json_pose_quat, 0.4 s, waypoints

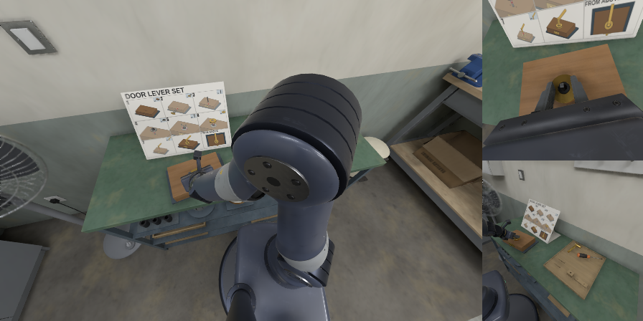R 331 358 884, 61 40 -68, 54 -84 -1, 34. Camera 12 158 1442, 57 3 -82, 6 -100 0
{"arm": {"position": [0.331, 0.358, 0.884], "rotation": [0.117, -0.881, -0.258, -0.380], "gripper": 0.034}}

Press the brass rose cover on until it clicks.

{"arm": {"position": [0.330, 0.358, 0.870], "rotation": [0.116, -0.881, -0.258, -0.379]}}
